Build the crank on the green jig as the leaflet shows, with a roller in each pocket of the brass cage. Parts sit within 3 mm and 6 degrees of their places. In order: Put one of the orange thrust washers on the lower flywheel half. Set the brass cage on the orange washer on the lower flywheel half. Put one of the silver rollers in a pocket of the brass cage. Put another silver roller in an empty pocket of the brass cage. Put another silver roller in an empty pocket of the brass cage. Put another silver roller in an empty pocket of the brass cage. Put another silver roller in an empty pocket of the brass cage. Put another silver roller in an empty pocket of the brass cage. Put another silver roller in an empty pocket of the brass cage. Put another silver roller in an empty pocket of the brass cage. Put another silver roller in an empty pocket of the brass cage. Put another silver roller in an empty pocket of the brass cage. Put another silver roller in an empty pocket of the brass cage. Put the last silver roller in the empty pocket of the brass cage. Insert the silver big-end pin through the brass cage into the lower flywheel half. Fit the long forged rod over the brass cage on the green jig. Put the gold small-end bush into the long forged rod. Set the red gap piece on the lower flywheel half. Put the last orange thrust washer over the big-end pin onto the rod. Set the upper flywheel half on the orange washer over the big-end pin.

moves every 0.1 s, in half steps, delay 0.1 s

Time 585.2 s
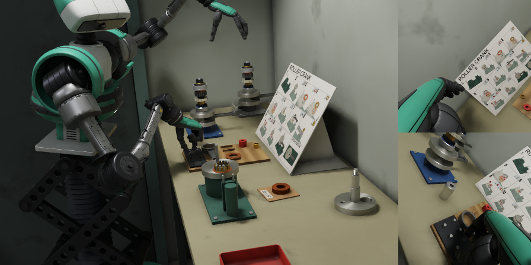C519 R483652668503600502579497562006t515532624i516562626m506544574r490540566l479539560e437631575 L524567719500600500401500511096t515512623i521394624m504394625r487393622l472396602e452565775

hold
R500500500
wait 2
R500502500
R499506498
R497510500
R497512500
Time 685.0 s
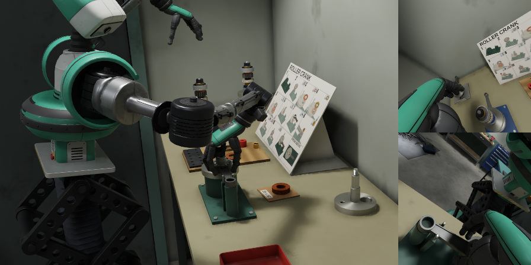C519 R508636579498600498401498488037t515521624i523572625m506573626r490540566l478539559e490581518 L484567727500600500407500462096t515512623i521394624m504394625r487393622l472396602e394564741

R499452506
R503438530
R504438560
R508450588
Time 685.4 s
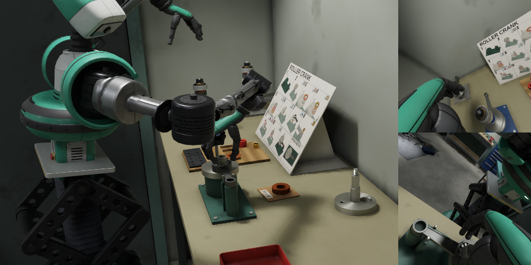C519 R508625585498600498401498488037t515521624i523572625m506573626r490540566l478539560e493580522 L484567727500600500407500462096t515512623i521394624m504394625r487393622l472396602e394564741

R510468604e552498583
R511480611e550484590
R511488611e544480592
R509494609502504499500
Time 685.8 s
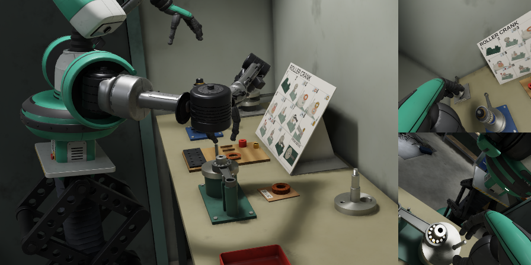C519 R511620606498600498401497488037t515521624i523572625m506573626r490540566l478539560e503578540 L484567727500600500407500462096t515512623i521394624m504394625r487393622l472396602e394564741

R508500605502510499500
R509500597500522497500
R509504589500532497500
R508506585502538496500e507498548
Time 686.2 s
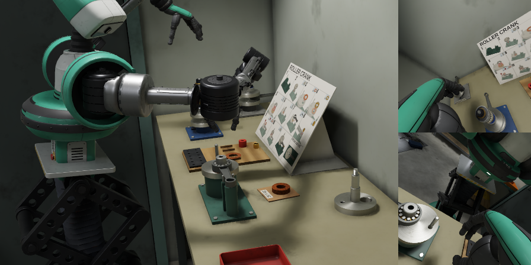C519 R512620627498600497400498501037t515521624i523572625m506573626r490540566l478539560e507578556 L484567727500600500407500462096t515512623i521394624m504394625r487393622l472396602e394565741

R508508585503540498500e503498543
R510510584503540498500
R508514585503540498500
R508516582502540496500
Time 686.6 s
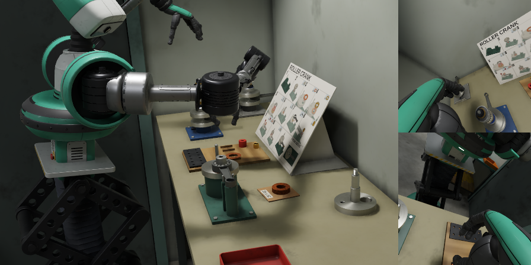C519 R514622644499600498404499528037t515521624i523572625m506573626r490540566l478539560e508579566 L484567727500600500407500462096t515512623i521394624m504394625r487393622l472396602e394564741

R508518582502540496500
R509524579503540498500
R507530573503538498500
R506532556503526498500
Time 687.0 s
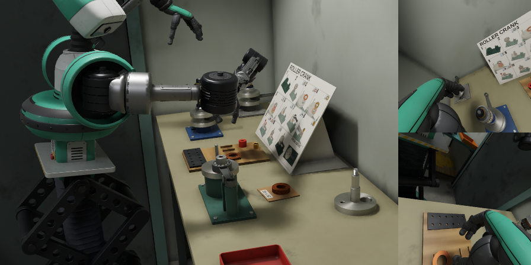C519 R516626660500600499415500553037t515521624i523572625m506573626r490540566l478539560e507581574 L484567727500600500407500462096t515512623i521394624m504394625r487393622l472396602e394564741

R504532538502512499500
R504522518502504499500
hold
hold
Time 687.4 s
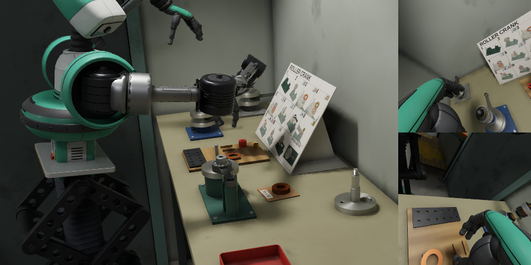C519 R516631665500600500418500557037t515521624i523572625m506573626r490540566l478539560e506583578 L484567727500600500407500462096t515512623i521394624m504394625r487393622l472396602e394564741

hold
hold
Ri500502501m500499499
Rt500493501i499510502m499490495
Rt500481501i496522501m499475477
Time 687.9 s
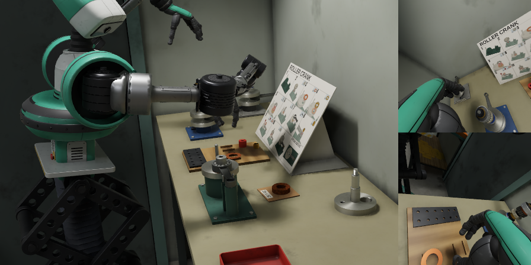C519 R516631665500600500418500557038t515520625i523575626m506570624r490540566l478539560e506583578 L484567727500600500407500462096t515512623i521394624m504394625r487393622l472396602e394564741

Rt500472499i494527499m500474462
Rt500474498i494523497m501483461
Rt500483497i495513497m501494475
Rm501498489
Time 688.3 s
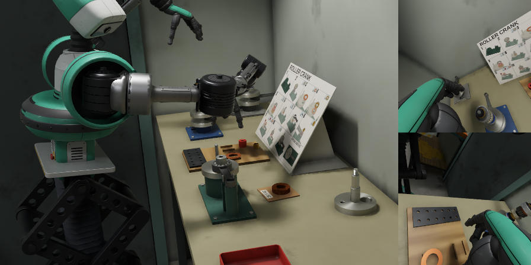C519 R516631665500600500418500557069t515490624i517604624m506544582r490540566l478539560e506583578 L484567727500600500407500462096t515512623i521394624m504394625r487393622l472396602e394564741

Rm500499494
Rm500500495
hold
hold
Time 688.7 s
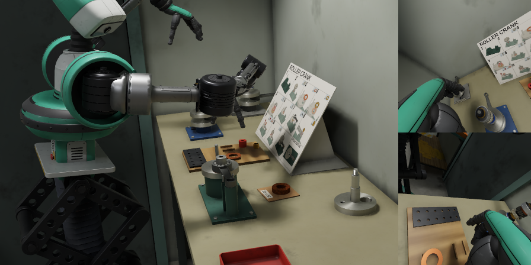C519 R516631665500600500418500557071t515488623i515605624m506543574r490540566l478539560e506583578 L484567727500600500407500462096t515512623i521394624m504394625r487393622l472396602e394564741

hold
B500500498
B500500488
B500501471
B500501452
B500502441
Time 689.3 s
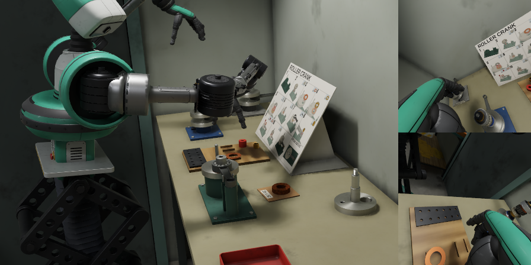C519 R518631660500600500421500562071t515488623i515605624m506543574r490540566l478539560e504583571 L490567723500600500406500467096t515512623i521394624m504394625r487393622l472396602e403564742

B500501438
B500502443
B501501456
B500501475
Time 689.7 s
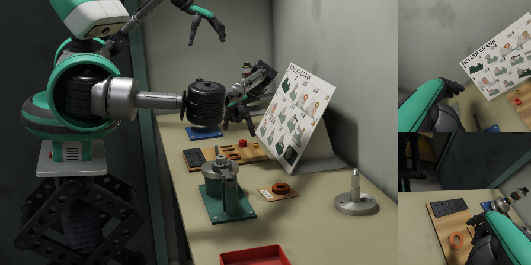C519 R525631640500600500432500574071t515488623i515605624m506543574r490540566l478539560e496583556 L507567707500600500401500483096t515512623i521394624m504394625r487393622l472396602e424564740

hold
hold
hold
hold
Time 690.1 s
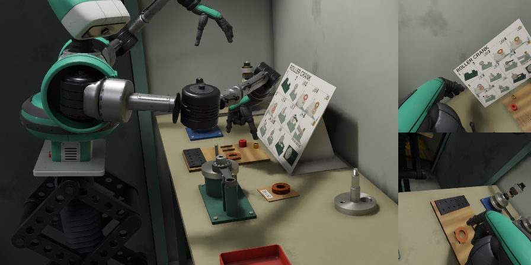C519 R525631637500600500434500576071t515488623i515605624m506543574r490540566l478539560e495583554 L509567705500600500401500486096t515512623i521394624m504394625r487393622l472396602e425564740

hold
hold
hold
hold
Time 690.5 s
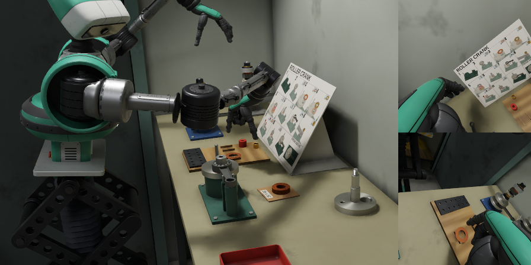C519 R525631637500600500434500576071t515488623i515605624m506543574r490540566l478539560e495583554 L509567704500600500401500486096t515512623i521394624m504394625r487393622l472396602e425564740

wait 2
R505502516500506500500t500511502i500495502
R510504533500514500500t500516502i500490502
R514506540500526500500t500517501i500488501
R514510537500534500500t500512500i500488500
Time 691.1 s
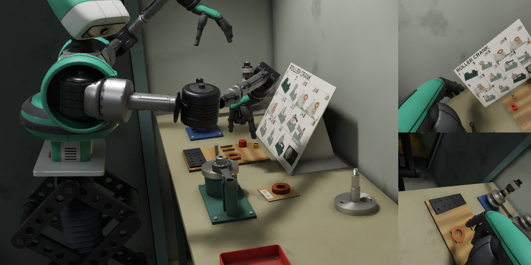C519 R527631642500600500442500581052t515502625i515595626m506543574r490540566l478539560e495583558 L509567705500600500401500486096t515512623i521394624m504394625r487393622l472396602e425564740

R513512536500538500500t500511500i500491500
R513514536502538499500t500513500i500489500
R513512536502540499500t500514500i500489500
R513514536502540499500i500490500e501496502
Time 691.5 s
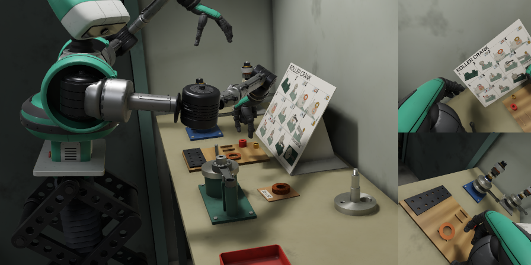C519 R530634649500600500466500594031t515516625i515582626m506543574r490540566l478539560e495585559 L509567704500600500401500486096t515512623i521394624m504394625r487393622l472396602e425564740

R513514536502538499500t500502500i500490500
R511514534500538500500t500501500i500494500
R511516534500538500500t500499500
R511516534502540499500t500509498i500491498m500500499r500500498l501500499
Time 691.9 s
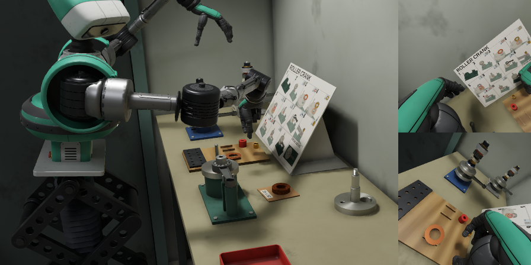C519 R532637656499600500492500600023t515520624i515573626m506543574r490540566l478539560e495584561 L509567704500600500401500486096t515512623i521394624m504394625r487393622l472396602e425564740

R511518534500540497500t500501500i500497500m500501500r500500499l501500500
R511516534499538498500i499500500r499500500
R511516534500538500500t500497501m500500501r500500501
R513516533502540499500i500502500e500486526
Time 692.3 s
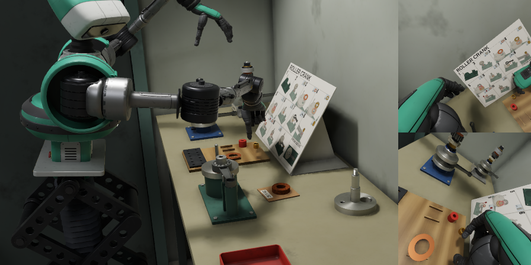C519 R535641663500600500519500598021t515522624i515571626m506544574r490540566l479539560e495583565 L509567704500600500401500486096t515512623i521394624m504394625r487393622l472396602e425564740

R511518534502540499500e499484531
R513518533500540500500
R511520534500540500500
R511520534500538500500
